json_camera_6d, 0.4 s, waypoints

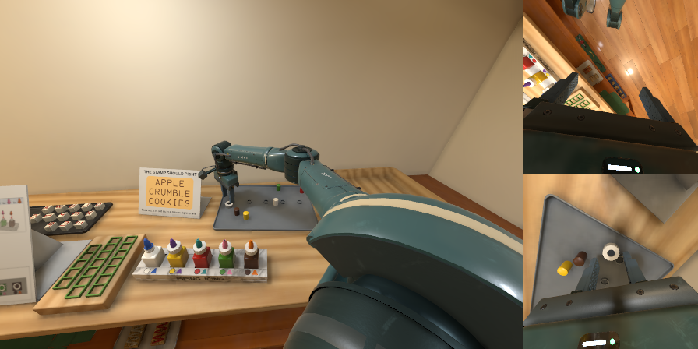R -140 94 730, 0 85 52, -66 -39 64, 43. L -318 208 112, 0 85 52, -67 39 -63, 110. Base. Head -48 31. Camera 516, 0 -85 -52
{"right": {"position": [-0.140, 0.094, 0.730], "rotation": [-0.753, 0.345, -0.561, -0.658, -0.393, 0.642], "gripper": 0.043}, "left": {"position": [-0.318, 0.208, 0.112], "rotation": [0.743, 0.350, -0.570, -0.669, 0.389, -0.634], "gripper": 0.110}, "base": [0.000, 0.000, 0.000], "head": [-0.836, 0.550]}

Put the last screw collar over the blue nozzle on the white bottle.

{"right": {"position": [-0.140, 0.122, 0.747], "rotation": [-0.753, 0.345, -0.561, -0.658, -0.394, 0.642], "gripper": 0.043}, "left": {"position": [-0.318, 0.208, 0.112], "rotation": [0.743, 0.349, -0.570, -0.669, 0.389, -0.634], "gripper": 0.110}, "base": [0.000, 0.000, 0.000], "head": [-0.836, 0.550]}
